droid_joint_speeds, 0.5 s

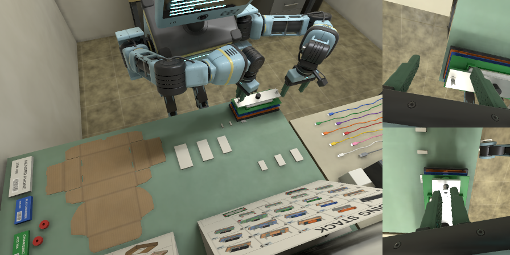R joints 144 -7 -97 95 -67 79 -2, 352 124 118, 0 0 -100, -98 -19 0, 15. L joints 128 69 -80 120 -79 103 -133, 422 337 138, 0 0 -100, -8 -100 0, 80. Torso joints 365. Base. Camera 849 -302 867, -49 19 -85, 37 93 0

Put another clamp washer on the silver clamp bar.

[-0.03, -0.01, -0.03, 0.01, -0.03, -0.03, 0.01, 0.89, 0.00, 0.00, 0.00, 0.00, 0.00, 0.00, 0.00, 0.27, 0.000, 0.000, 0.000, 0.000]
